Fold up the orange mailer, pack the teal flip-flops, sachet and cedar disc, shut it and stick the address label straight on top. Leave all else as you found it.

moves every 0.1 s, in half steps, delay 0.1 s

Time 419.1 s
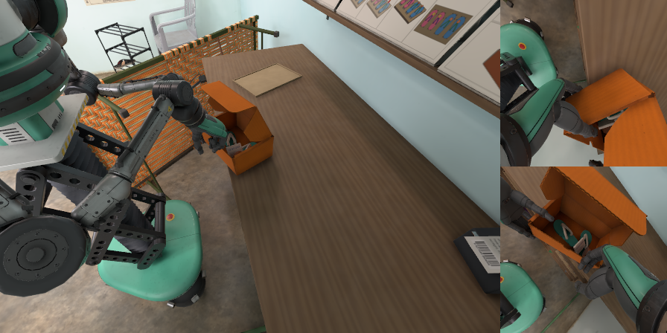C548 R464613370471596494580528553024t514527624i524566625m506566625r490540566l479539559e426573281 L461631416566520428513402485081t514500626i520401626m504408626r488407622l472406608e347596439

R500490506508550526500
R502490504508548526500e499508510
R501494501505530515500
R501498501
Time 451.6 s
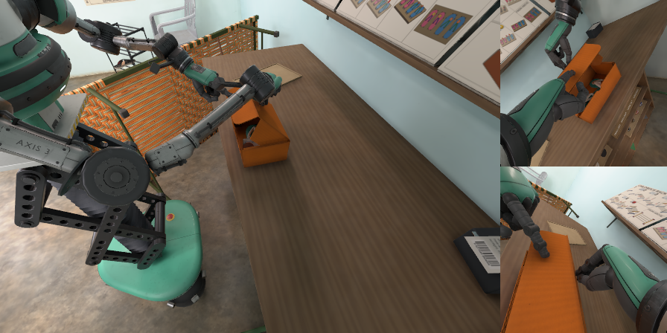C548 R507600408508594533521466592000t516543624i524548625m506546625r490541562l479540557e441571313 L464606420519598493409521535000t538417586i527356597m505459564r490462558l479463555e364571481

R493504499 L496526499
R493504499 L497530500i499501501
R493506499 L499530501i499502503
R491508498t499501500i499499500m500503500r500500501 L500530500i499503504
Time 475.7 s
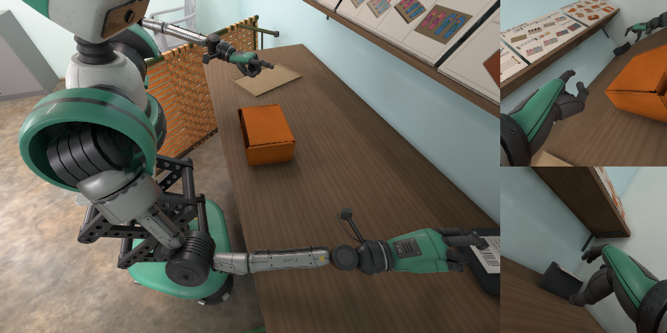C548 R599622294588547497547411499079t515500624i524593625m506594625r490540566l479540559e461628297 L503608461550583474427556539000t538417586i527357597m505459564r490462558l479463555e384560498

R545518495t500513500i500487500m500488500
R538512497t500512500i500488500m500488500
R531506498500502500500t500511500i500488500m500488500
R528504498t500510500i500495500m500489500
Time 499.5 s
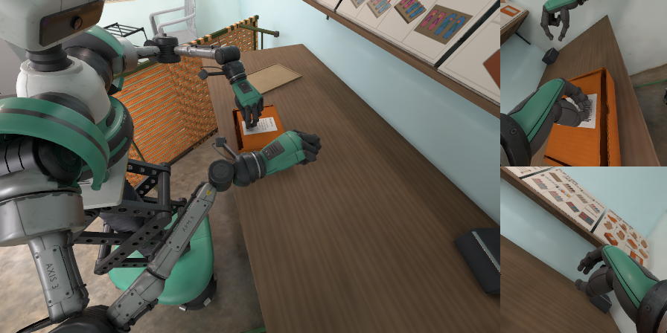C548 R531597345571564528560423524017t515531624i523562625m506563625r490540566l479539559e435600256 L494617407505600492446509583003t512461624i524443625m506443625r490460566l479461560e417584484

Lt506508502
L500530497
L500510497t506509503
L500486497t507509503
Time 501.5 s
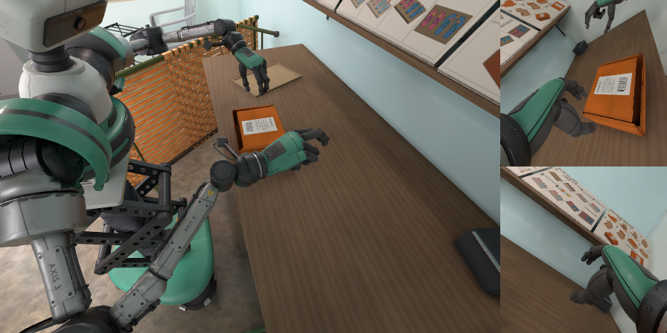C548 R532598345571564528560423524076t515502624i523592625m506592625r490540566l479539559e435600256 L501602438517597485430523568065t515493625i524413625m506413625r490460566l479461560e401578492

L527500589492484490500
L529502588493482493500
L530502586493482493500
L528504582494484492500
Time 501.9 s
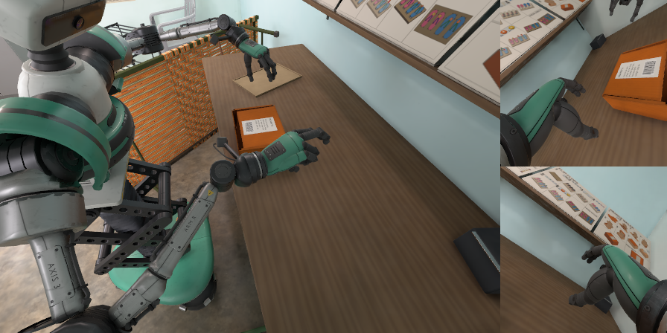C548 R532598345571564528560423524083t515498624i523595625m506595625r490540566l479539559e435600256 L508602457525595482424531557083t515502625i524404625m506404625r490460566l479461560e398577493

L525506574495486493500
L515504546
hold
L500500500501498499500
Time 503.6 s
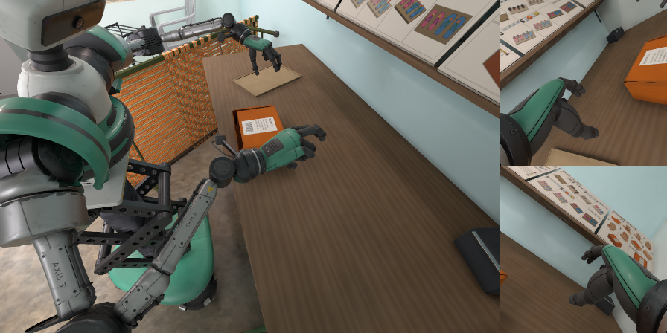C548 R530598351569565530559424527075t515501624i523592625m506592625r490540566l479539559e436601257 L513602472532593481420537548077t515499625i524407625m506408625r490460566l479461560e398579493

R466510601492480503500t500512500i500488500m500488500 L503502494500502500500t500489500i500512500m500512500
R457508596492478503500t500511500i500488500m500488500 L512508463500518503500t500490500i500512500m500512500
R448508591493476505500t500510500i500488500m500488500e537512539 L524518428499536507500t500490500i500512500m500512500e565516478
R438510581490472508500t500509500i500488500m500488500 L531522409499542507500t500491500i500512500m500512500e581516470
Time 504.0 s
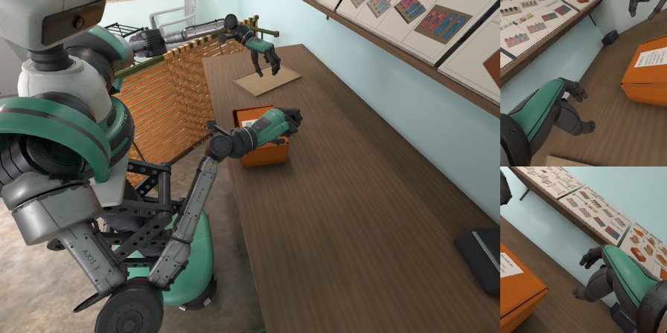C548 R522600373562569536556428541044t515517624i523575625m506576625r490540566l479539559e445608268 L515604467528593478424536555047t515486625i524423626m506424625r490460566l479461560e401580492

R426510571488466508500t500509500i500488500m500488500 L532518408499542507500t500490500i500513500m500512500e583516462
R414506557485460508500t500510500i500488500m500488500 L530510406500540506500t500490500i500513500m500512500e584512454
R405506546484456509500t500510500i500495500m500495500 L530506406500536506500t500489500i500506500m500506500e582504450
R403508536482452511500t500510500i500496500m500495500 L533502406499532504500t500489500i500505500m500505500e579498445
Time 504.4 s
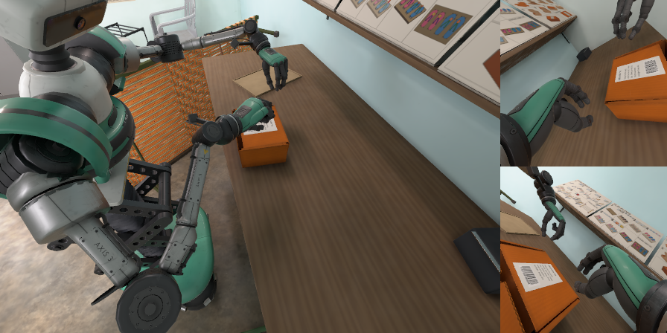C548 R505603388548576543547436561017t515528624i524560626m506561625r490540566l479539559e452606272 L521607446515594471443533575020t515474625i524439626m506439626r490460566l479461560e419583484

R402516528482450511500t501508497i499494498m500495498r500500499l500500499 L533502406499530504500t501491497i499506498m500506498r500499499l500500499e577494438
R403526521481448512500t500501500i500498500m500498500r499500500l501500500 L533504406499528504500t500498500i500502500m500502500l500500499e574492432
R409538515481450512500t500503499i500498499m500498499 L531512409500526503500t500497499i499502499m500502499
R427560510484456512500t501515495i499494498m500494497r500501498l500500499 L523536421500522503500t501485495i499507498m499506497r500500498l500500499
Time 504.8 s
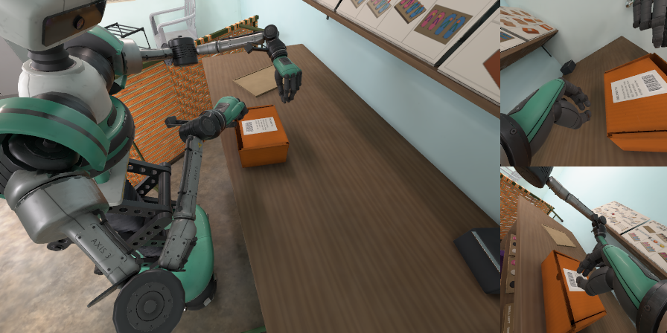C548 R483607394525586545525449582006t516536623i523556625m506557625r490540565l479539559e457597270 L528609426505594467460532586007t516465624i524443625m506443625r490459566l479461559e436582470

R451578507488464511500t500501501i500501501m500501501r500500501l500500501 L515554438500516503500t499500500i500499500m500499500r500500501l500500501
R476582503490474508500t500504499i500498500m500498500r500500499l500500499 L502564467t500498500i500501500m500501500r499500500l501500500
R494568500496484504500t499493503i501503501m500504502r500500501l500500501 L495558490t499506503i500496501m501496502r500500501l500500501
R500540500 L495534503
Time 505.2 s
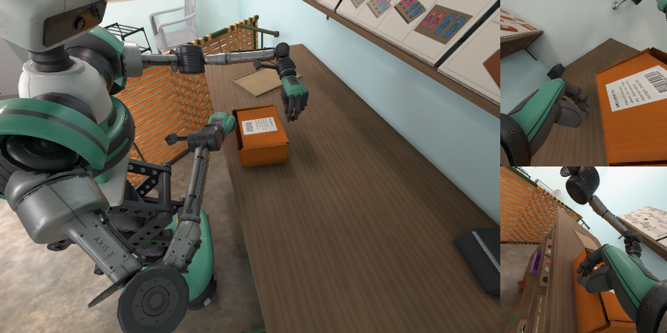C548 R474624395510590542507458590000t516542623i523554625m506555624r490540565l479539559e458596270 L530620415500595467468531590000t515460623i523445625m506445624r490459566l479461559e444585458

R500514500499498501500 L497510503m500498501
Rt500498500
hold
hold
R500498500
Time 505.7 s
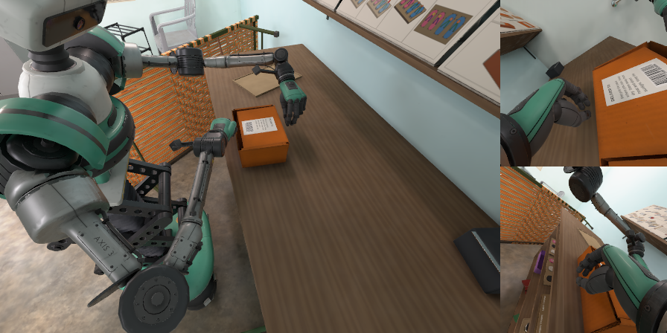C548 R474627395508591541506458591006t515536624i524557625m506558625r490540566l478539560e458597270 L530623415500595467468531590006t515463625i523443625m506443625r490459566l478461560e443587458

R500496500
hold
hold
hold
R509498502 L493500499
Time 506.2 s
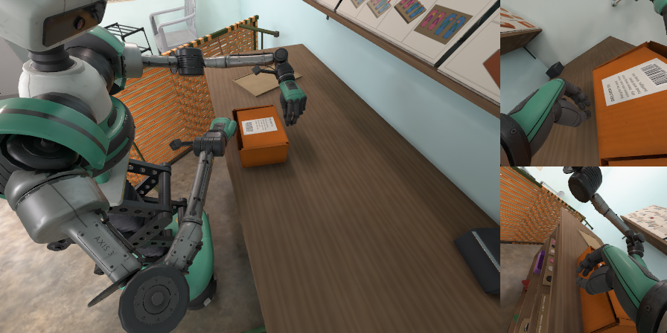C548 R474627395508591541506458591006t515536624i524557625m506558625r490540566l478539560e458597270 L530623415500594467468531589006t515464625i523443625m506443625r490459566l478461560e443587458

R519498503 L486500498
R519500503 L484500497
R517500502 L486498498
R514500502 L486498498
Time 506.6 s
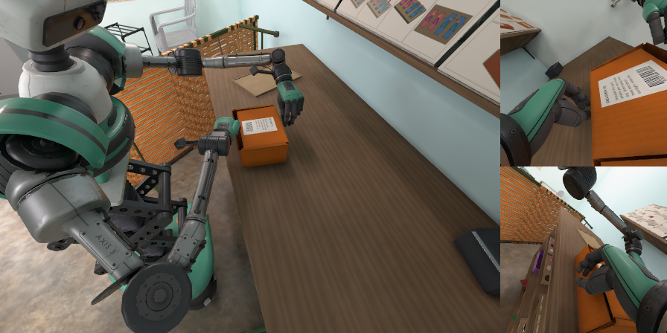C548 R477627396508591541506458591006t515536624i524557625m506558625r490540566l478539560e459596271 L527623415500595467468531590006t515463625i523443625m506443625r490459566l478461560e441588461

R513500501 L487500499
R510500501 L490500499
R507498501 L493498499e495496509
hold
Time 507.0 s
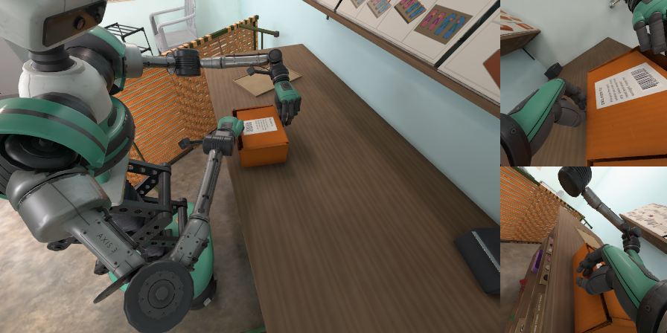C548 R480627396508591541506458591006t515536624i524557625m506557625r490540566l478539560e460596272 L525623415500595467468531589006t514463625i523443625m506443625r490459566l478461560e439589463

L496498499500502500500i501500500
Lt502501499
hold
hold
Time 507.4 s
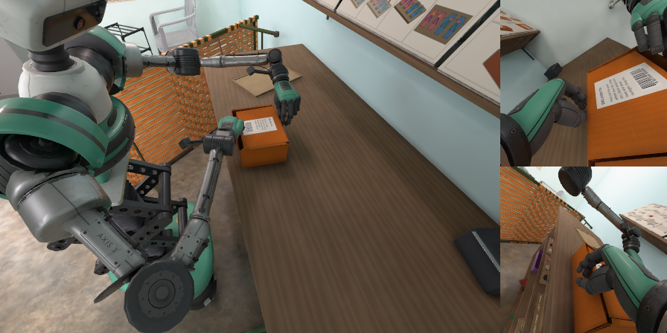C548 R480627396508591541506458591006t515536624i524557625m506557625r490540566l478539560e460596272 L525623415500595467468531590006t515463624i524443625m506443625r490459566l478461560e438589464

R506500500m500501501 L494500497
R508500500 L493500496t501498500i500501500m500502499
R510500501 L491500498t501493498i499502499m500504498r500500498l501500498
R510500501 L491500498t501488496i499505498m500506497r500500497
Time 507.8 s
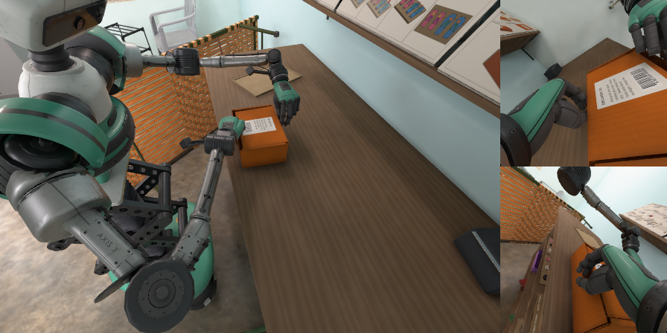C548 R481627396508591542506458591006t515536624i524557625m507557625r490540566l478539560e460596272 L524623415500595467468531590004t515463624i523444625m506444625r490459566l478461560e438589464

Rm500501500 Ll501499497
Lt501495498i500503499m500502499r500500497
Lr499500497l501500498
Lt500498500m500501500l500500498
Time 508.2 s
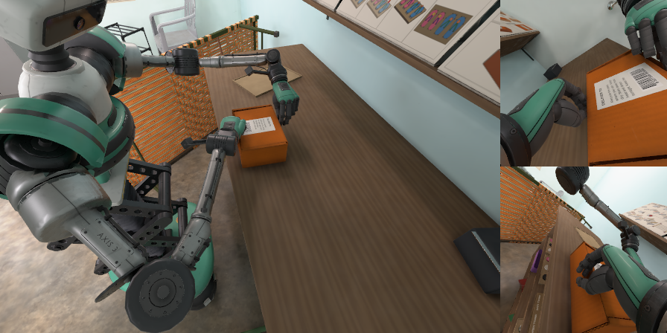C548 R481627396508591542506458591006t515536624i524557625m507557625r490540566l478539560e460596272 L524623414500595467468531590000t516456621i523446624m506447623r491459562l479460556e437589465

R500500500 L500500500t500499500i500501500m499500500r500500497l500500498
R490498499 L510500501l500500498
R479498497m499501500 L521498503t500501500m500499500r500499497l500499498
R467496495 L530494503t499507503i501497501m501496502r500500505l500501505
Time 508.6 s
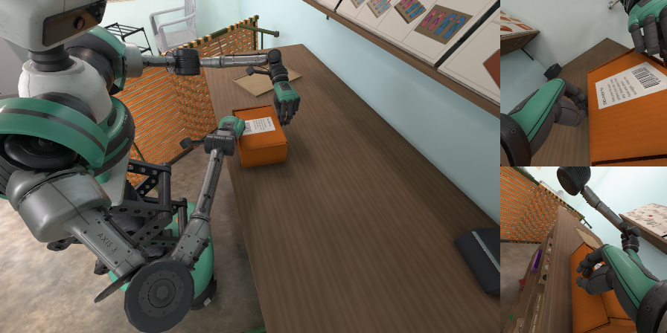C548 R480626396508591542506458591006t515536624i524557625m507558625r490540566l478539560e460596272 L525623415500594467468531590000t516456622i523446624m506447623r490460559l479460554e438589464

R464486495 L531486504l500501505
R474454496503506500500m500499500 L523454502
R489430498504510498500 L510426501r500500502l500500502
R497446500503508497500 L501442501r500500502
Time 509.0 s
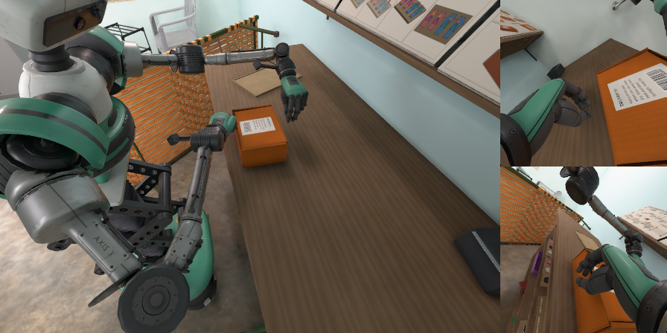C548 R474620395510590543509457590006t515536624i524557625m506558625r490540566l478539560e458596270 L531616415500594467469531590006t514463625i524443625m507443625r490460564l478461558e444585458

hold
hold
L501500499
R500498500
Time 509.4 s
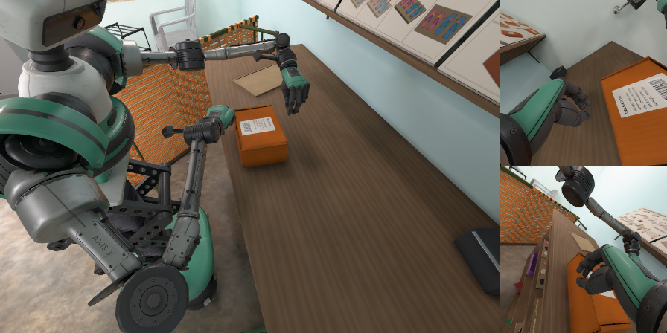C548 R474615395512590543510456589006t515536624i524557625m506557625r490540566l478539560e459595270 L531612415500595467468531590006t515463625i524443625m507443625r490460566l478461559e444582459

hold
hold
L499498499
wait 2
R520466496506512500500t500497500i500503500m500504500 L490472529501492499500t500502500i500498500m500498500
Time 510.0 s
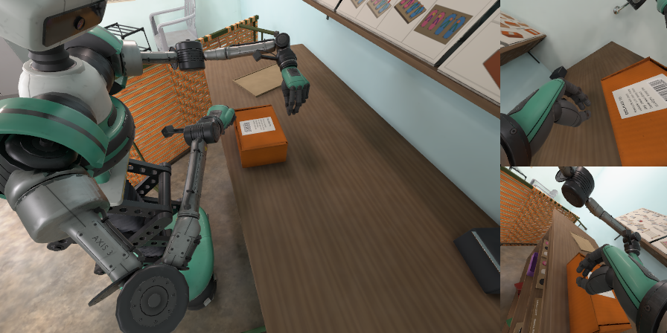C548 R474615395512590543510456589006t515536624i524557625m506557625r490540566l478539560e459595270 L531611415500595467468531590006t515463625i524443625m507443625r490460566l478461559e444582459

R542438489511526497500t500491500i500509500m500509500 L482448559500482497500t500508500i500492500m500492500e458488565
R561440483514534494500t500486500i500514500m500514500 L473454581500474494500t500513500i500487500m500487500
R575458479514536494500t500483500i500517500m500516500 L466474588500472494500t500517500i500484500m500484500
R585472474515536495500t500482500i500517500m500517500 L467486591500470494500t500518499i500483500m500483500
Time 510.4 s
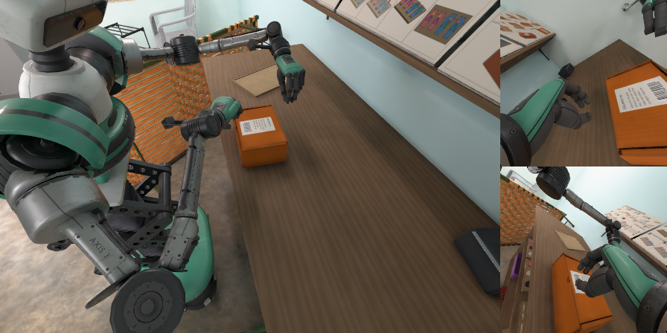C548 R483605393521586546523450583023t515528624i524566625m506566625r490540566l478539560e458594269 L527604426506595468459531586020t515470625i524435625m507435625r490460566l478461559e437581470

R588480471515536495500t500482500i500517500m500517500 L468492592500468497500t500518499i500483500m500483500
R586486467514536494500t500482500i500517500m500517500 L468494592500466497500t501518500i500483500m500483500e419496554
R586488461514534494500t500486500i500514500m500514500 L467494594500464494500t501515500i500485500m500485500e418492550
R584488457514532494500i500508500 L467492594501464493500e416490543
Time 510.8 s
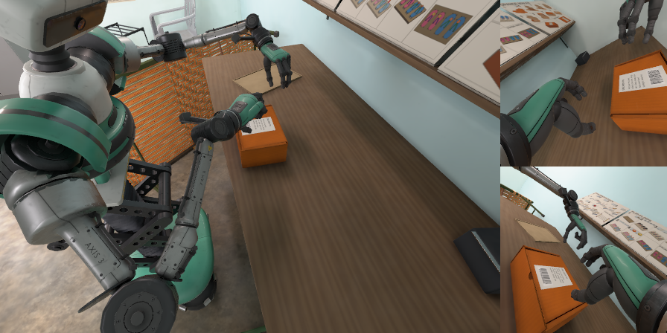C548 R502600387537580547541440569067t515506624i524588626m506588625r490540566l478539560e455596267 L521602446517594471441533573065t515493624i524413626m507413625r490460566l478461559e420581484

R581490452511530494500 L468492592501464493500t500504500e420488535
R577488448510526495500 L471492587500464494500e426484528
R573486442510524495500 L474492576500466494500e437480522
R566484441510524495500 L485494546500480497500e464490510
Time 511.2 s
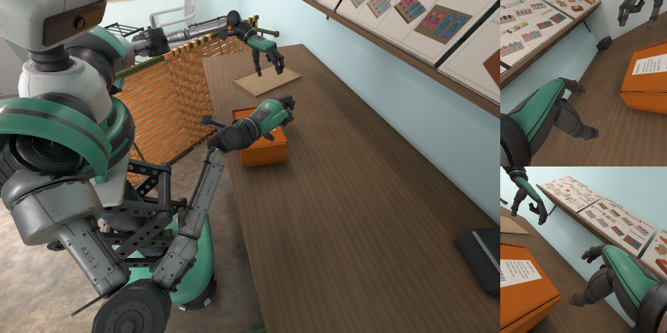C548 R520598376549574545552433553084t515497624i524596626m506596625r490540566l478539560e452598265 L514600466529593478424536554083t515502624i524404625m507404625r490460566l478461559e402579492

R556486443508522497500 L494498516e489496503
R535492464 Le500500500
R512496489501504499500
hold
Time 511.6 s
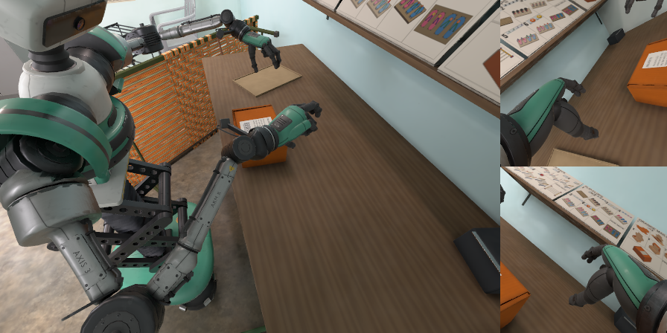C548 R532595365557571542557429542084t515497624i524596626m506596625r490540566l478539560e449598263 L513599472532593480420538547083t515502625i524404625m507404625r490460566l478461559e397577493

R499500501
hold
hold
L501500499
R499502499
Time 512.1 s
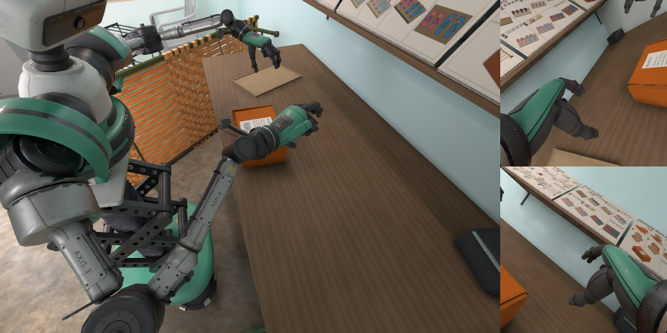C548 R532595365558570541557429541084t515497624i524596626m506596625r490540566l478539560e449599263 L513599472532593480420537548083t515502625i524404625m507404625r490460566l478461559e397577493

L500500500
hold
R500498500
L500500500500498500500
hold
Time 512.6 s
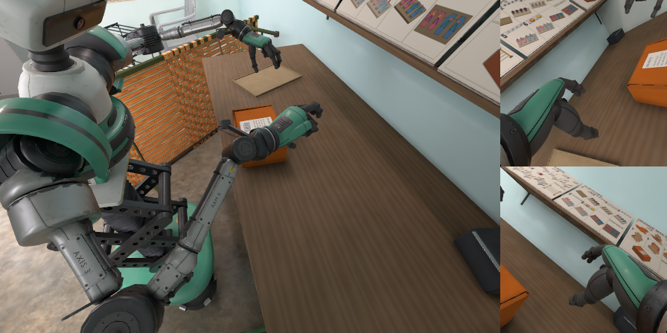C548 R532595365558570541557429541084t515497624i524596626m506596625r490540566l478539560e449599263 L513599472532593480420537548083t515502625i524404625m507404625r490460566l478461559e398577493

hold
hold
hold
hold
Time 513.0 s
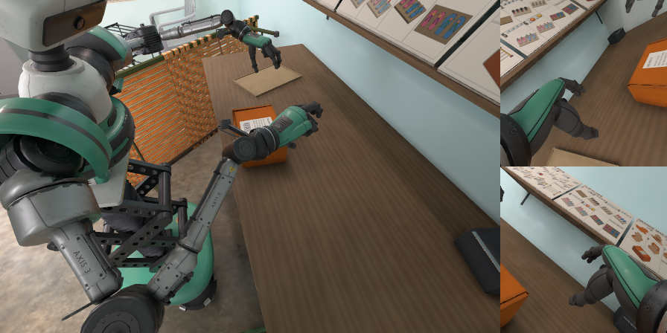C548 R532595365558571541557429541084t515497624i524596626m506596625r490540566l478539560e449599263 L513600472532593480420537547083t515502625i524404625m507404625r490460566l478461559e397577493

hold
hold
hold
hold
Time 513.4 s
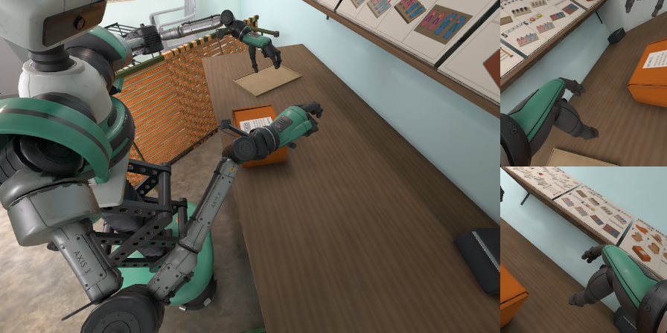C548 R532595365558571541557429541084t515497624i524596626m506596625r490540566l478539560e449599263 L513600472532593481420537547083t515502625i524404625m507404625r490460566l478461559e397577493

done
